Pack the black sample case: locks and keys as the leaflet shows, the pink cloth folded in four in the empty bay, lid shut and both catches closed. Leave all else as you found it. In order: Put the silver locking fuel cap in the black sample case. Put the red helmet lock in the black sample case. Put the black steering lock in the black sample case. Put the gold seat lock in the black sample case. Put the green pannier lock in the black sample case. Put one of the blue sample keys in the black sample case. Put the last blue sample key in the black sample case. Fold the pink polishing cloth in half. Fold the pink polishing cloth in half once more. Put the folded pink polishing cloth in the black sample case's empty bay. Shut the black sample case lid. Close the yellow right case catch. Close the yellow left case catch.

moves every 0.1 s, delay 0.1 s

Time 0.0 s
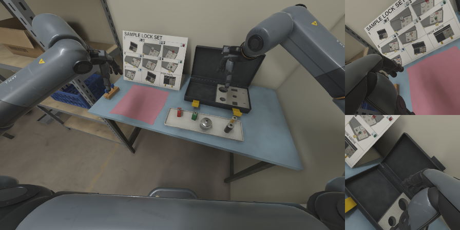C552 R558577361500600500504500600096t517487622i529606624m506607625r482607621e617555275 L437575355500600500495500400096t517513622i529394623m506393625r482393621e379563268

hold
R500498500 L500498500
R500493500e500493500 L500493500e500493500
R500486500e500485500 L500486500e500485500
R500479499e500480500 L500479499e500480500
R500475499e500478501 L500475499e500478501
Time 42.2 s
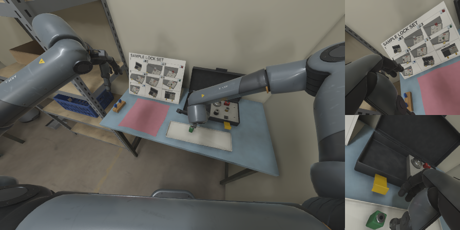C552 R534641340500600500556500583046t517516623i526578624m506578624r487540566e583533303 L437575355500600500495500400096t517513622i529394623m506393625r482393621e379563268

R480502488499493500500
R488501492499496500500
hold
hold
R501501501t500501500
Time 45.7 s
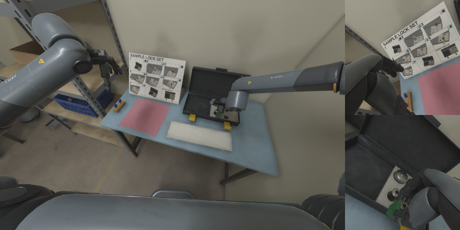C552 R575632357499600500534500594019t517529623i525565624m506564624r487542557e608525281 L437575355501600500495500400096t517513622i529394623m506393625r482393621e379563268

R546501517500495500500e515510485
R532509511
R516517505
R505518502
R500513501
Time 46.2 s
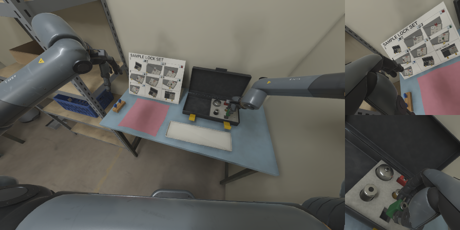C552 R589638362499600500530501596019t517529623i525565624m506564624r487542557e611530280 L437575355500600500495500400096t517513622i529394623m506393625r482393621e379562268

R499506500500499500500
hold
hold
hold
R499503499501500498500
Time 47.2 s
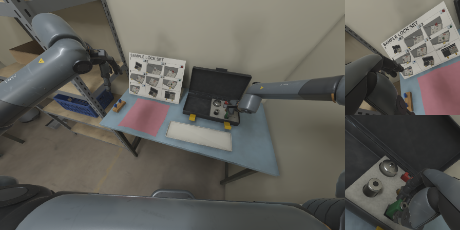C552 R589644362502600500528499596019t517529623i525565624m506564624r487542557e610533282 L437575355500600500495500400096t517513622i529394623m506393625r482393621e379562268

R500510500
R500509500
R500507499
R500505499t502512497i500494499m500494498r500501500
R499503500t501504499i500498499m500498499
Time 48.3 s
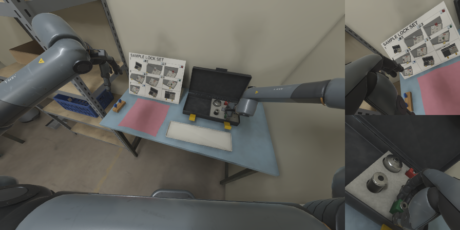C552 R589649362502600500528499596026t517526624i525568625m506568624r487542557e609536284 L437575355500600500495500400096t517513622i529394623m506393625r482393621e379562268

R500495500m500502500r500499504 L496500497500499500500t500495502i499506501m500506500r501506500
R500487500 L489500493500497500500t500489502i499511501m500512500r501512500
R499478499r500499503 L481500489500494500500i499511501m500512500r501512500
R496472498500499500500r500500504 L474500484500492500500t500489500i499512500m500512500r501512500
R487469496500495500500r500500505 L467500480500490500500t500490500i499512500m500512500r501512500
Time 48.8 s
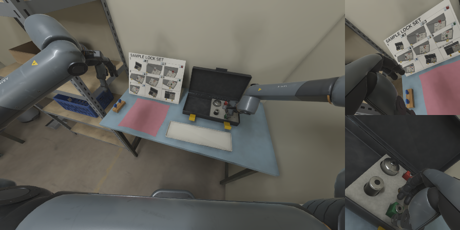C552 R588642362502600501528499596029t517524624i526569624m506570624r487540561e611531280 L431575352501600500501500400081t517502624i528406625m506405625r483406621e376562260

R475470492501490500500r500500504 L461501477500488501500t500490500i499511500m500512500r501512500
R465473490502487501500e502484490 L460501477499487501500t500489500i499511500m500512500r501512500
R460475489502485501500r500500501e500486493 L462501478499487500500t500490500i499512500m500512500r501512500
R458477488502484501500r500500501e499488494 L467501481499489500500t500491500i500505500m500505500r500505500
R457477488502484501500 L473502485499492501500t500491500i499505500m500505500r500505500
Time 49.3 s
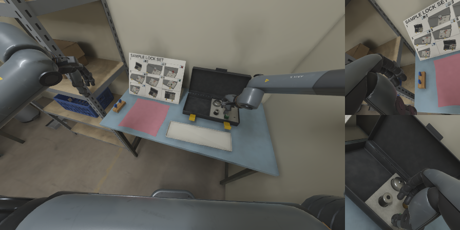C552 R570626357500600504503496600030t517524624i526569624m506570624r487540566e612524275 L409576339501600500525500403044t517485624i526425625m506424625r485425621e374569244

R458477488502484501500i500501500 L483501490500495501500t500498499i500504499
R458477489502484501500 Lt501487498i499512498m500507499
R457477488502484501500 L499500499t500497500i500501500m500502500
R457477488502485501500 Lt500490498i500504499m500503499
R459478489502485501500e492488503 Lt499503501i500495501m500498501
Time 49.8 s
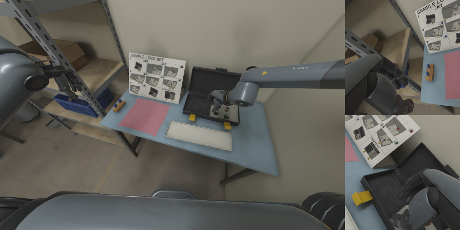C552 R548614351498600508476492597030t517524624i526570625m506570624r487540567e610518274 L405576337500600500530500405029t518476623i525432624m506429624r485428621e374571241

R463480490502486501500
R468482491502488501500 Lm500498500
R474485493501490501500
R484491495501494501500
R494497498
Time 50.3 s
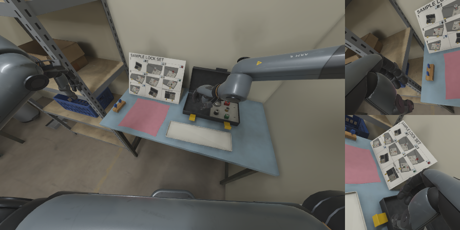C552 R530604346494599511455488588030t517524624i526570625m506570624r487540567e607514276 L405576337500600500530500404034t517478624i526428625m506428624r485428621e375571241

R499500500500499500500
R500500500
hold
hold
B500500502
B500500508
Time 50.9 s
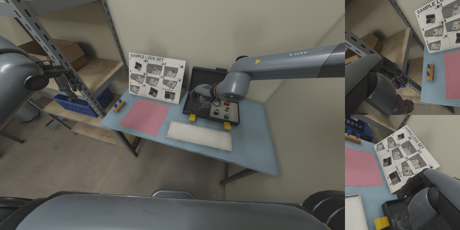C552 R530604346494599511454488588030t517524624i526570625m506570624r487540567e607514276 L405576337500600500530500404034t517478624i526428625m506428624r485428621e375571241

B500500517
B500500527
L498500499 B500500534
R498500500 L498500499500499500500 B500500541
B500500548
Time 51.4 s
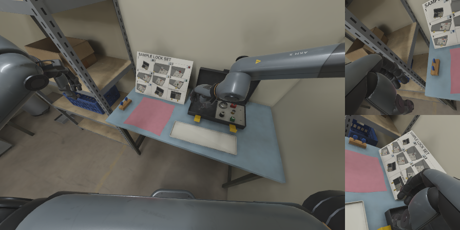C552 R530604346494599511454488588030t517524624i526570625m506570624r487540567e606514278 L404576336500600500530500405034t517478624i526428625m506428624r485428621e374571239

B500500554
B500500560
R499499500 L499500499 B500500565
B500500571
B500500575
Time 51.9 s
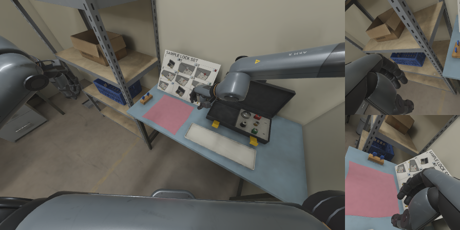C552 R530604346494599511454488588030t517524624i526570625m506570624r487540567e605514279 L404576336500600500530500405034t517478624i526428625m506428624r485428621e374571237

B500500578
B500500581
B500500583
B500500583
B500500583
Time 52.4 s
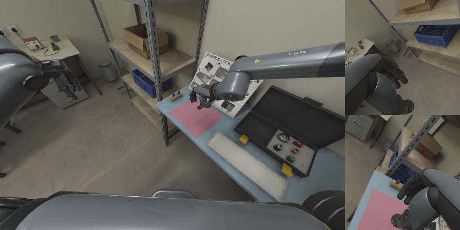C552 R530604346494599511454488588030t517524624i526570625m506570624r487540567e607514276 L404576336500600500530500405034t517478624i526428625m506428624r485428621e375571241

B500500582
B500500581
B500500578
B500500574
B500500570
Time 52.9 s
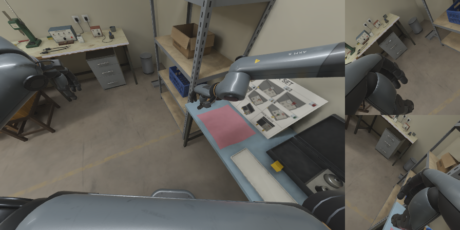C552 R530604346494599511454488588030t517524624i526570625m506570624r487540567e605514279 L404576336500600500530500405034t517478624i526428625m506428624r485428621e374571238

B500500565
B500500559
B500500553
B500500547
R501500500 L501499500 B500500540
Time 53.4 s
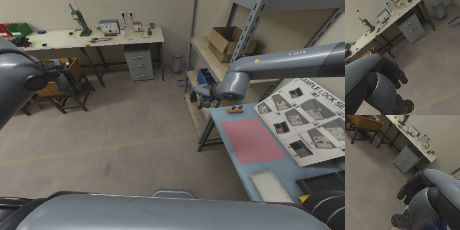C552 R530604346494599511454488588030t517524624i526570625m506570624r487540567e607514276 L404576336500600500530500405034t517478624i526428625m506428624r485428621e375571241

B500500532
L501500501 B500500524
B500500516
R502500499 L502500501 B500500508
B504500502
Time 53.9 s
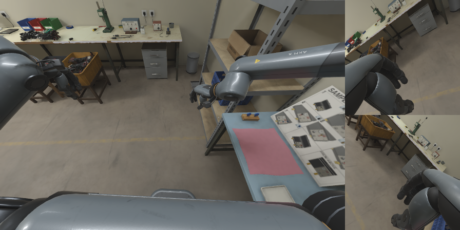C552 R530604346494599511454488588030t517524624i526570625m506570624r487540567e607514276 L404576337500600500530500405034t517478624i526428625m506428624r485428621e375571241

R501500500 B515500500
B530500499
L500502505 B543500500
B552500500
B558500500
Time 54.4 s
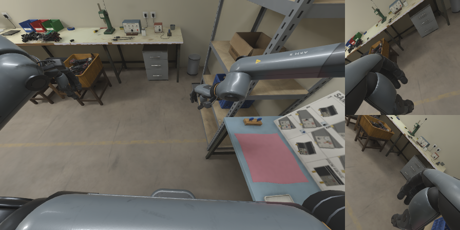C552 R530604346494599511454488588030t517524624i526570625m506570624r487540567e607514276 L405576337500600500530501405034t517478624i526428625m506428624r485428621e375571242

B559500500
B555500500
B548500500
B537500500
B524500500
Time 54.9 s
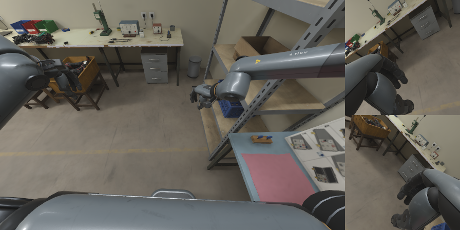C552 R530604346494599510454488588030t517524624i526570625m506570624r487540567e607514276 L405576336500600500530500405034t517478624i526428625m506428624r485428621e374571242

B511500499
B501500495
B499500488
B499500478
R502501502 B500500468
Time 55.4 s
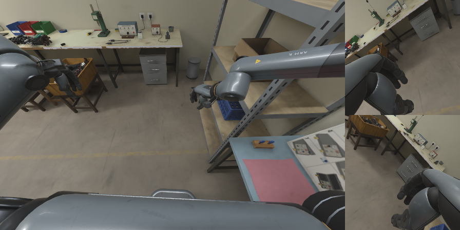C552 R530604346494599511454488588030t517524624i526570625m506570624r487540567e608514276 L405576337500600501530501405034t517478624i526428625m506428624r485428621e375571244

L502501504499501500500 B500500459
B500500452
R501499498 B500500445
L501499498 B500500439
B500500434
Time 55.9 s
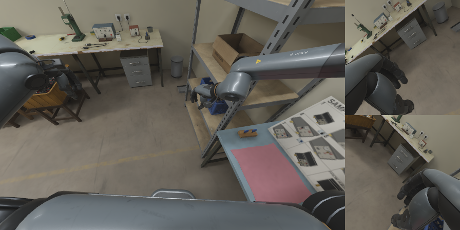C552 R530604346494599511454488588030t517524624i526570625m506570624r487540567e607514276 L405576337500600500530500404034t517478624i526428625m506428624r485428621e374571242

B500500429
R501501501 B500500424
R501500500500501500500 L501500500 B500500420
B500500419
B500500419
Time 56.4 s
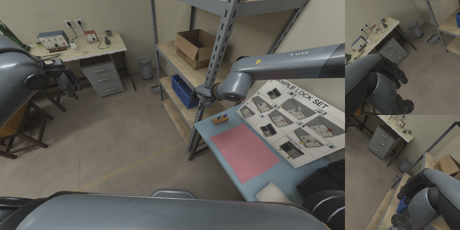C552 R531604346494599510455488588030t517524624i526570625m506570624r487540567e609514272 L405576337500600500530500404034t517478624i526428625m506428624r485428621e375570246

B500500418
B500500418
B500500421
B500500424
B500500428
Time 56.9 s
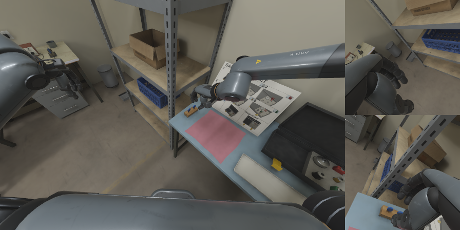C552 R530604346494599511455488588030t517524624i526570625m506570624r487540567e607514275 L405576337500600500530500404034t517478624i526428625m506428624r485428621e374570242

B500500433
B500500439
B500500446
L499500499 B500500454
B500500461
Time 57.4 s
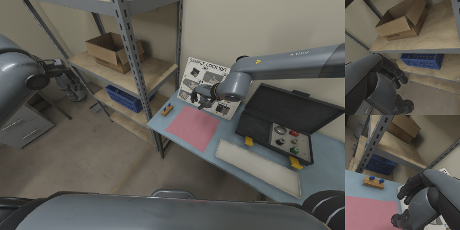C552 R530604346494599511455488588030t517524624i526570625m506570624r487540567e607514275 L405576337500600500530500404034t517478624i526428625m506428624r485428621e374571242

R499500500 B500500469
B500500478
R499500500500499500500 L499500500 B500500487
R498500500 L498500499
hold
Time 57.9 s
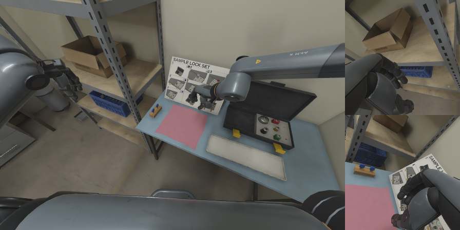C552 R530604346494599511454488588030t517524624i526570625m506570624r487540567e607514276 L405576337500600500530500404034t517478624i526428625m506428624r485428621e374571242

hold
hold
hold
hold
hold
R496499498499501502500
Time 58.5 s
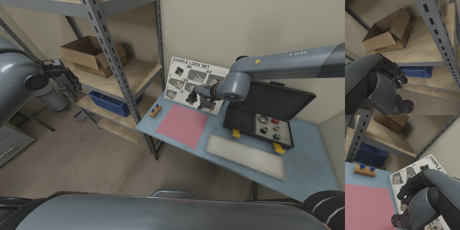C552 R530604346494599511454488588030t517524624i526570625m506570624r487540567e607514276 L405576336500600500530500404034t517478624i526428625m506428624r485428621e374571241

R491498496496503505500
R485498494494504509500
R480497492492506512500
R475494490489508515500
R470490488486510519500
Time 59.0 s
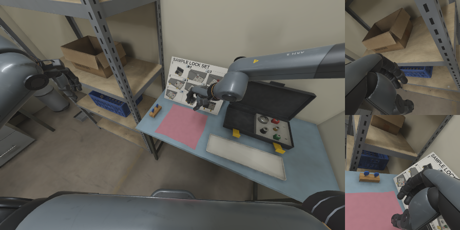C552 R522603342480598501463491593030t517524624i526570625m506570624r487540567e606515278 L405576336500600500530500404034t517478624i526428625m506428624r485428621e374571241

R465487487484512522500
R461484486481514524500
R459479487478516526500
R459474489475518529500
R459470491472519530500
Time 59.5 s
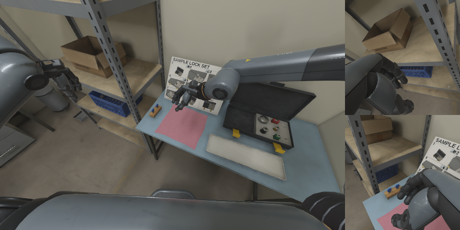C552 R500593335437575481488515598030t517524624i526570625m506570624r487540567e605519282 L405576336500600500530500404034t517478624i526428625m506428624r485428621e375571241

R461465494468520531500
R464461498465521532500
R468459503462521533500
R472457509459522533500
R479459515456523533500
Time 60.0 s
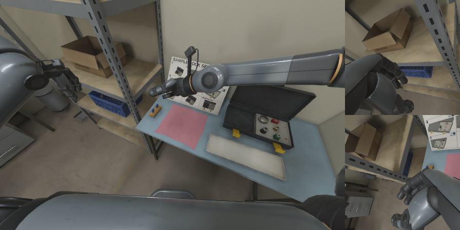C552 R479570334402511485497571570030t517524624i526570625m506570624r487540567e604527287 L405576337500600500530500404034t517478624i526428625m506428624r485428621e375571242

R485462519453523533500
R491468523451522533500
R496474526449521532500
R501481528447519531500
R504489528446518530500
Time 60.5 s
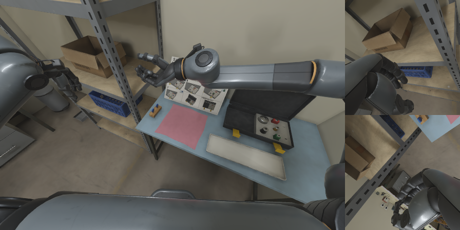C552 R473549350420464548453587487030t517524624i526570625m506570624r487540567e602538292 L405576336500600500530500404034t517478624i526428625m506428624r485428621e375571242

R506497526446517529500
R507504522446516528500
R507509518446514526500e498520503
R506513514446512525500e498523502
R505517508448511524500e498525501
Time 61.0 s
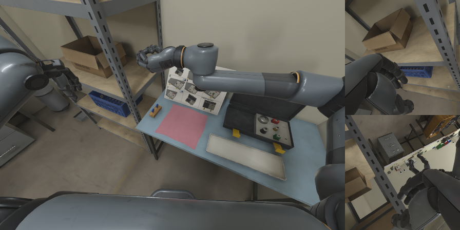C552 R478553363450507587414512450030t517524624i526570625m506570624r487540567e601549294 L405576337500600500530500404034t517478624i526428625m506428624r485428621e375571241

R503519504450510523500e497522501
R502518501452508521500e499520499
R500516497455506520500e498520499
R499514493458505518500e499518498
R498511492461504516500e499515498
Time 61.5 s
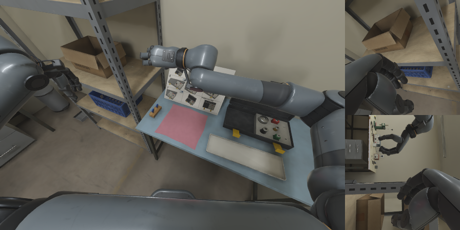C552 R478564362448559562418445484030t517524624i526570625m506570624r487540567e600559293 L405576336500600500530500404034t517478624i526428625m506428624r485428621e375571241

R498509491465503514500e499514498
R498507491469502512500e499513498
R498505491474501510500e499511498
R498503492478501509500e499509498
R498502493482501507500e500507498
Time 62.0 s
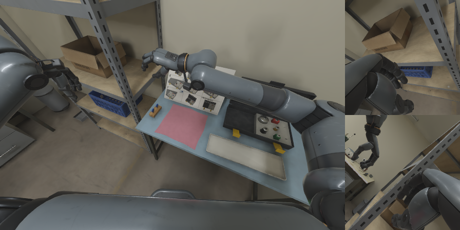C552 R477568356435571527433430523030t517524624i526570625m506570624r487540567e600566292 L405576336500600500530500404034t517478624i526428625m506428624r485428621e375571241

R499501495487500505500e499505499
R499501497492500503500
R500501498496500501500
R500500499
hold
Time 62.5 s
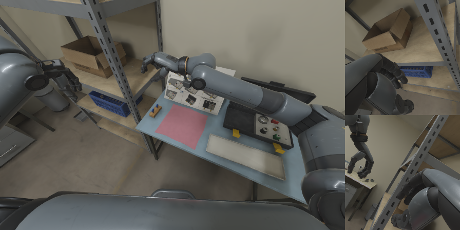C552 R476569354431571516436431534030t517524624i526570625m506570624r487540567e599568292 L405576336500600500530500404034t517478624i526428625m506428624r485428621e375571241

hold
hold
Re496515498
Re489532496
Re484540494
Re480540493
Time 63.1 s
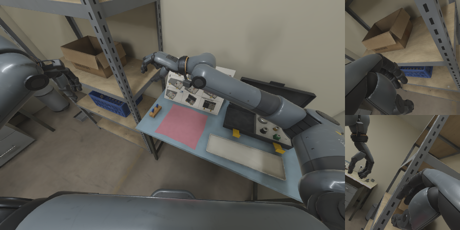C552 R476569354431571516436430533030t517524624i526570625m506570624r487540567e595578290 L405576336500600500530500404034t517478624i526428625m506428624r485428621e374571241

Re476539492
Re472537492
Re469535491
Re465533490
Re462529489
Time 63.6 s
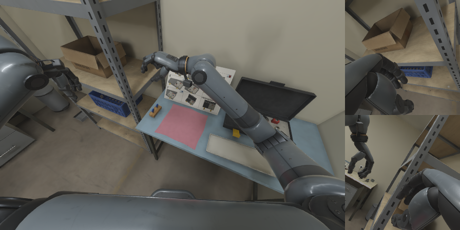C552 R476568354431571516436430533030t517524624i526570625m506570624r487540567e579598286 L405576336500600500530500404034t517478624i526428625m506428624r485428621e374571242

R500500500500500500500e466522490
Re481511494
R500500500
hold
hold
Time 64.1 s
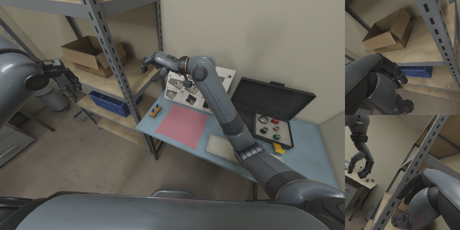C552 R476569354431571516436430533030t517524624i526570625m506570624r487540567e570604283 L405576337500600500530500404034t517478624i526428625m506428624r485428621e375571241

hold
R499507502499500498500t500503500i500499500m500499500
R499515506499501496500t500507499i500497500m500497500r500500499
R500522510498501493500t500502500i500499500m500499500r500499500
R500528512497501491500t500498500r500500501
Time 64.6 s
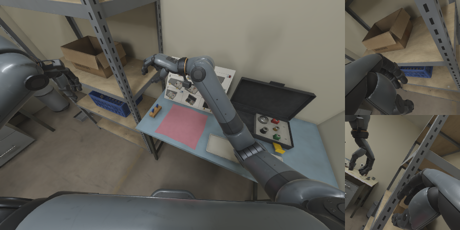C552 R476573356434574516434434535024t517528623i525569625m506568624r487540566e570603284 L405576337500600500530500404034t517478624i526428625m506428624r485428621e375571242

R500535515497501489500m500501500r500500501
R499540518496502487500
R499543519496502486500
R499543519496502486500
R499544518496502486500
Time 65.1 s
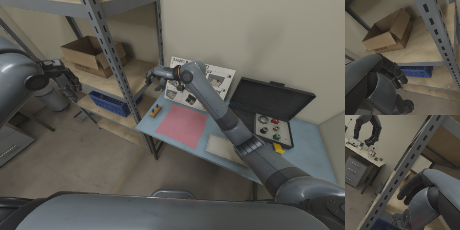C552 R476597366456589511421456541028t517524623i526569625m506569624r487540567e569599288 L405576336500600500530500404034t517478624i526428625m506428624r485428621e375571241

R499543518496502486500
R499543519497502486500
R498543519497502486500
R498544518496502486500
R498543517496502487500e482482515
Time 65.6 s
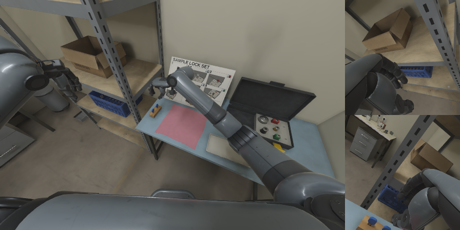C552 R476619375478598505414479546028t517524623i526569625m506569624r487540567e561593295 L405576336500600500530500404034t517478624i526428625m506428624r485428621e374571241

R499538516497501488500e482481514
R500531514498501490500
R500524511498501492500
R500517508499501494500
R499509503
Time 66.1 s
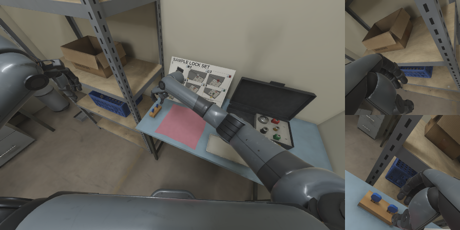C552 R476637382498600499413498548028t517524623i526569625m506569624r487540567e550585300 L405576336500600500530500404034t517478624i526428625m506428624r485428621e375571241

hold
R501500500
hold
R500500501t500503500i500498500m500497500
R496502502t500505500i500496500m500495500
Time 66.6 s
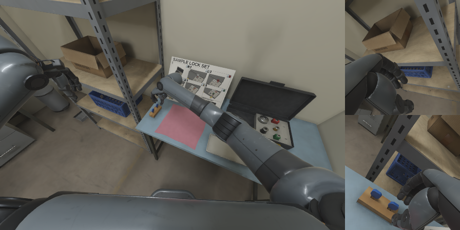C552 R476639383499600500413499549028t517524623i526569625m506569624r487540567e549585300 L405576336500600500530500404034t517478624i526428625m506428624r485428621e374571242

R492504502i500496500
R491507502500499500500t500504500i500495500m500497500
R492509503t500503499i500498499m500498499r500500499
R496509502t500501500i500499500m500499500
R499509500t500502500i500499500m500499500
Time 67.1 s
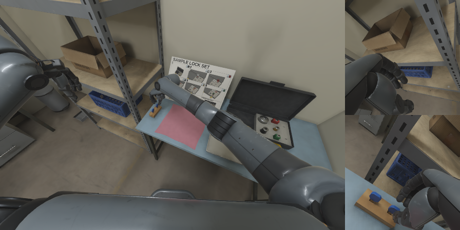C552 R473642384499600500412500548016t517531623i525563624m506563624r487540567e542583300 L405576336500600500530500404034t517478624i526428625m506428624r485428621e375571241

R500509500t500506499i500497500m500497500r500500498
R500509500t500503500i500497500m500496500r500500501
R500506500t500503500i500496500m500496500r500500501
R500505500m500496501
Rt500502500i500496500m500496500
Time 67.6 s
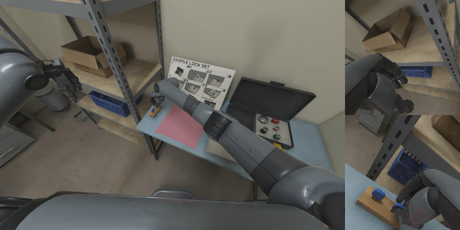C552 R473647384499600500412499548008t517535623i525560624m506559624r487540567e540583300 L405576336500600500530500404034t517478624i526428625m506428624r485428621e375571241

Rt500503500i500496500m500495500
Ri500496500m500494499
Rt500498500i500495500m500495500
Rt500504499i500498499m500498499r500500499
Rt501512496i500497498m500497497r500500497
